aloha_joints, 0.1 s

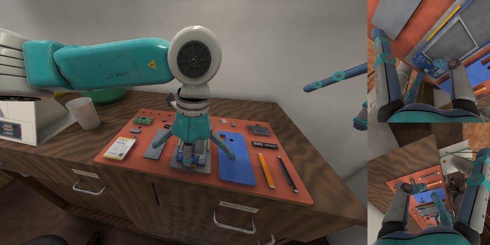R joints 67 62 -63 126 87 -91 -41, 362 -218 186, 1 1 -100, -47 89 0, 16, tips 0 -15 123, 96 0 109, 0 15 123, -96 0 109. L joints 54 22 -66 103 -121 97 84, 355 46 49, 0 0 -100, 100 1 0, 27, tips 0 20 123, 92 0 113, 0 -20 124, -96 0 108. Torso joints 608. Base. Camera 161 19 292, 78 18 -60, 22 -98 0
[0.948, 0.381, -1.153, 1.792, -2.120, 1.690, 1.469, 0.22, 0.000, 0.020, 0.123, 0.092, 0.000, 0.113, 0.000, -0.020, 0.124, -0.096, 0.000, 0.108, 1.176, 1.075, -1.094, 2.197, 1.510, -1.584, -0.707, 0.13, 0.000, -0.015, 0.123, 0.096, 0.000, 0.109, 0.000, 0.015, 0.123, -0.096, 0.000, 0.109, 0.608, 0.000, 0.000, 0.000]

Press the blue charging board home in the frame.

[0.953, 0.379, -1.150, 1.782, -2.117, 1.688, 1.463, 0.22, 0.000, 0.021, 0.123, 0.095, 0.000, 0.110, 0.000, -0.021, 0.124, -0.096, 0.000, 0.108, 1.176, 1.075, -1.094, 2.197, 1.510, -1.584, -0.707, 0.13, 0.000, -0.015, 0.123, 0.097, 0.000, 0.109, 0.000, 0.014, 0.124, -0.097, 0.000, 0.109, 0.608, 0.000, 0.000, 0.000]
